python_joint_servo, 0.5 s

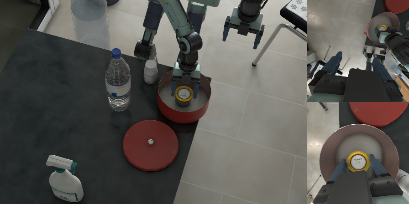R joints -32 71 6 54 -45 49 45, 472 171 64, 29 6 -95, 20 -98 0, 71. L joints 1 12 -4 79 -18 77 -5, 374 319 318, 0 0 -100, 0 -100 0, 94. Torso joints 234. Camera 1468 323 1602, -51 -14 -85, -30 95 3
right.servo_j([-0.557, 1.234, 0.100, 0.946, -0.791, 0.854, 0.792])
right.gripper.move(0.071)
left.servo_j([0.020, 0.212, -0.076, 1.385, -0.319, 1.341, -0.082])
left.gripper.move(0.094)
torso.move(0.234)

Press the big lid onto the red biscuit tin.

right.servo_j([-0.559, 1.225, 0.102, 0.949, -0.789, 0.860, 0.790])
right.gripper.move(0.088)
